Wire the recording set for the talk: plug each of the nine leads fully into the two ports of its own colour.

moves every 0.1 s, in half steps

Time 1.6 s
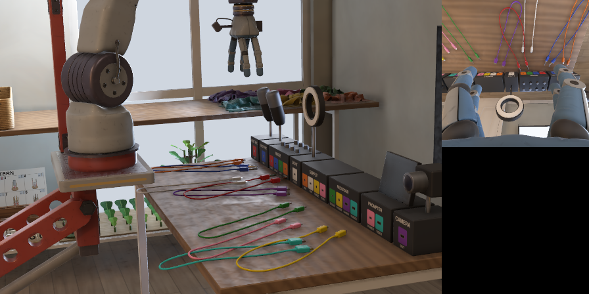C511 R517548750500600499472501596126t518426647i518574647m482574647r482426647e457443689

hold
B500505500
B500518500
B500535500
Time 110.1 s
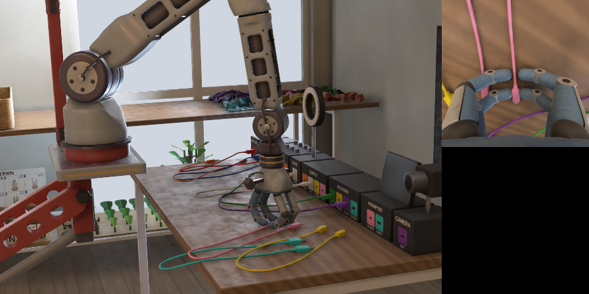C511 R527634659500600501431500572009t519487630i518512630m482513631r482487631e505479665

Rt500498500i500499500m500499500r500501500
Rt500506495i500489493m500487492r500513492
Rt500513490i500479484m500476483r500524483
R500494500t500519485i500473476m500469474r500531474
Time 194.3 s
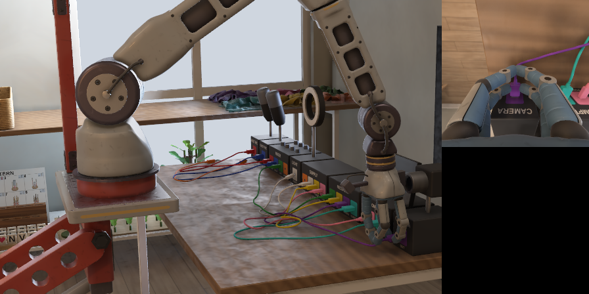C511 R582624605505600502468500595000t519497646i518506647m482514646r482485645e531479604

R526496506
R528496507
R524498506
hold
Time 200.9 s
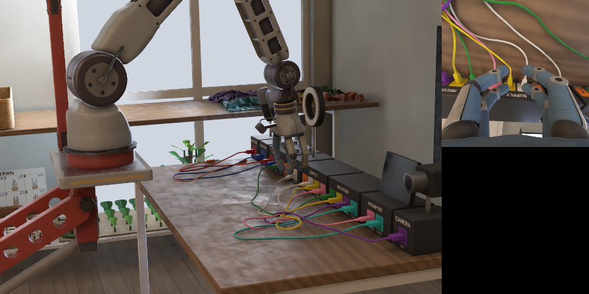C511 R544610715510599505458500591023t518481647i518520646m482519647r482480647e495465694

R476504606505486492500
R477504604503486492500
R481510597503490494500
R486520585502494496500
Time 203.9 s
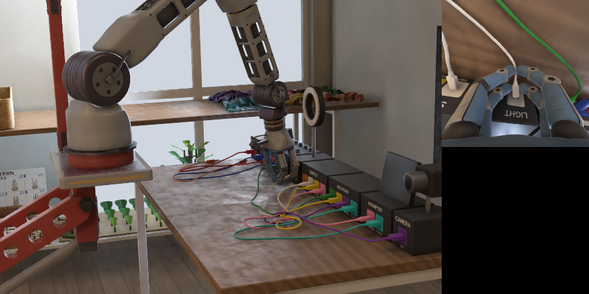C511 R541626746513599509445500584001t519493648i518510647m482514647r482486647e497479716

Rt500503499i500494500
Rt500510495i500488495m500489496r500510496
Rt500525485i500467480m500467482r500531483
Rt500538473i500454461m500453464r500545466
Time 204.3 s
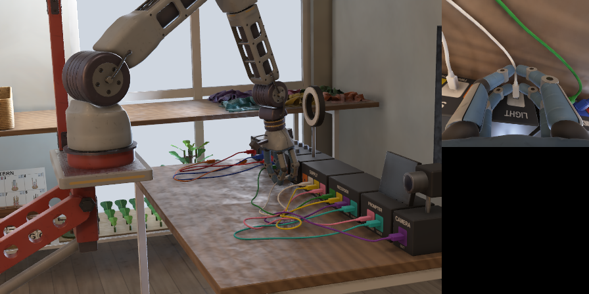C511 R542626746513599509445500584000t519493648i518509647m482512647r482489646e497479716

Rt500541468i500450453m500450457r500548459
Ri500450454r500547460
Rt500536472i500452457m500451459
R498498502500504504500r500547461
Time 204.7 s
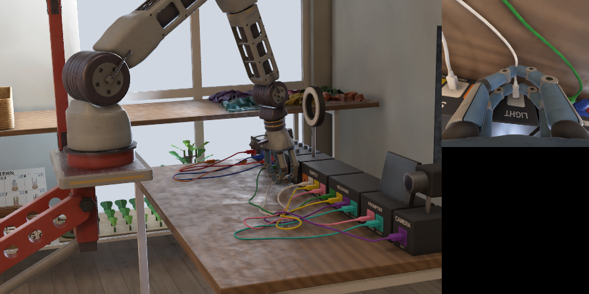C511 R542626746513599509445500584000t519498646i518507646m482511646r482489645e497479716

R497496506499514510500
R497494508501522514500
R497494508501524514500
R499494508501524514500
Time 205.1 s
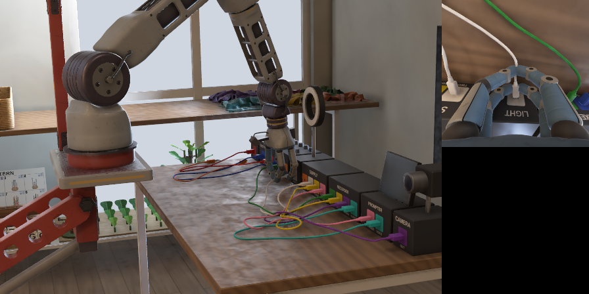C511 R541625747506600508456496590000t519497646i518507646m482511646r482489645e498480716

R499494510499524516500
R499494508499522514500
R501496506499514508500
R504498502502506504500
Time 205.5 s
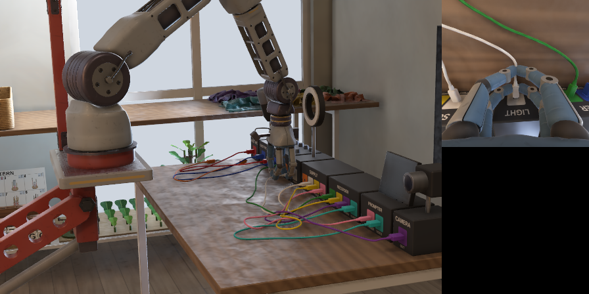C511 R540624749498600506470494595000t519497646i518507646m482511646r482489645e499481716

R508500503
R512500503
R514500505500500498500
R518498506
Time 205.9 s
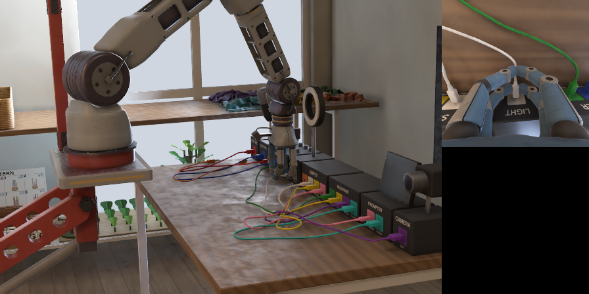C511 R541624749497600507471493595000t518497646i518507646m482511646r482489645e499482716

R518498506
R518498506
R522498506
R523498508
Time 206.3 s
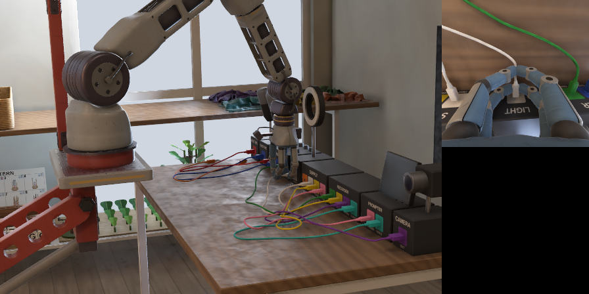C511 R542624749497600506471493595000t518497646i518507646m482511646r482490645e500483716

R500500500500500500500
R500500500500500498500
hold
hold
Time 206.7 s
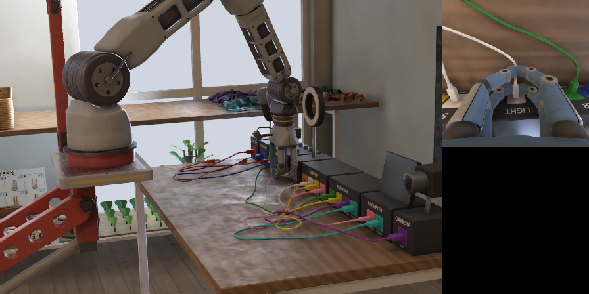C511 R542624749497600506471493595000t518497646i518507646m482511646r482490645e500482716

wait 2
R502500498502500498500
R500500498
R498500498
R496500498
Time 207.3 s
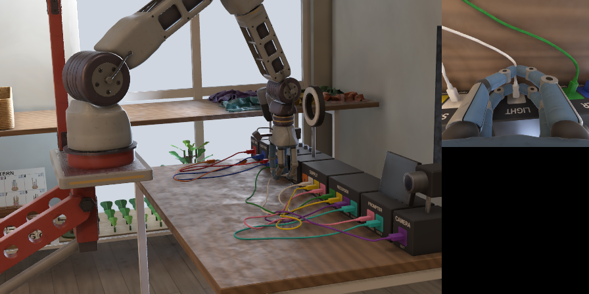C511 R541624749498600507471493595000t518497646i518507646m482511646r482490645e499482716

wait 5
R498500498t500532475i500456462m500454464r500544466
Rt500516489i500473482m500471483r500528484
Rt500494498i500500497m500496497r500503498
Rt500486501i500510501m500506501r500494502
